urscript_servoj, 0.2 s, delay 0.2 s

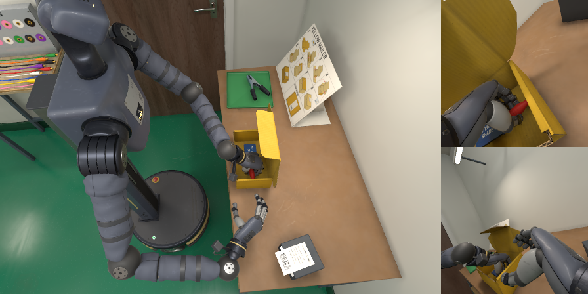R joints -8 42 3 85 138 -63 -40, 446 -285 1020, 0 96 -27, 91 11 39, 70, tips 15 4 124, 21 90 125, 4 89 125, -13 90 121, -27 92 108. L joints 40 -1 -75 76 1 -76 70, 508 -108 868, 3 3 -100, -100 8 -3, 17, tips 15 -28 125, 21 -60 126, 4 -59 125, -13 -58 121, -28 -55 109. Torso joints 830. Base. Camera 360 -575 1901, 2 51 -86, 99 -10 -4
servoj([-0.1378, 0.7278, 0.0539, 1.4902, 2.4166, -1.0963, -0.6905]) # right
rq_move(69) # right
set_thumb([0.015, 0.004, 0.124]) # right
set_index([0.021, 0.090, 0.125]) # right
set_middle([0.004, 0.089, 0.125]) # right
set_ring([-0.013, 0.090, 0.121]) # right
set_little([-0.027, 0.092, 0.108]) # right
servoj([0.6918, -0.0254, -1.3070, 1.3230, 0.0203, -1.3267, 1.2173]) # left
rq_move(211) # left
set_thumb([0.015, -0.028, 0.125]) # left
set_index([0.021, -0.060, 0.126]) # left
set_middle([0.004, -0.059, 0.125]) # left
set_ring([-0.013, -0.058, 0.121]) # left
set_little([-0.028, -0.055, 0.109]) # left
set_torso([0.830])
set_base([0.000, 0.000, 0.0000])

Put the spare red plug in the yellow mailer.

servoj([-0.1361, 0.7280, 0.0530, 1.4887, 2.4164, -1.0966, -0.6900]) # right
set_thumb([0.015, 0.005, 0.124]) # right
set_index([0.021, 0.089, 0.126]) # right
set_middle([0.004, 0.088, 0.125]) # right
set_little([-0.028, 0.092, 0.108]) # right
servoj([0.6901, -0.0254, -1.3090, 1.3190, 0.0180, -1.3246, 1.2193]) # left
rq_move(190) # left
set_thumb([0.015, -0.023, 0.125]) # left
set_index([0.021, -0.065, 0.126]) # left
set_middle([0.004, -0.064, 0.125]) # left
set_ring([-0.013, -0.063, 0.122]) # left
set_little([-0.028, -0.060, 0.109]) # left
set_base([0.000, 0.000, -0.0003])
